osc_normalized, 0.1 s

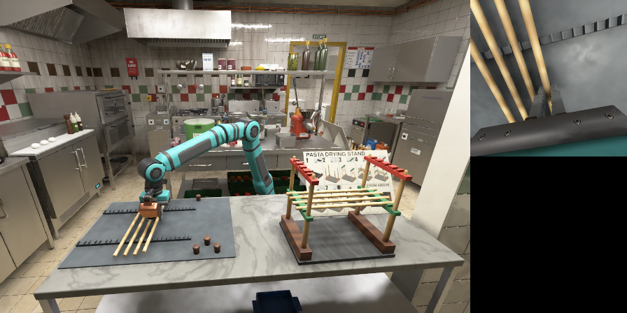R 312 -729 31, 0 0 -100, 35 94 0, 11. Base. Camera 1146 -753 589, -85 40 -34, 42 91 0

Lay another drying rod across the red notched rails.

[0.037, 0.055, 0.103, -0.001, 0.000, 0.051, 0.88, 0.000, 0.000, 0.000]
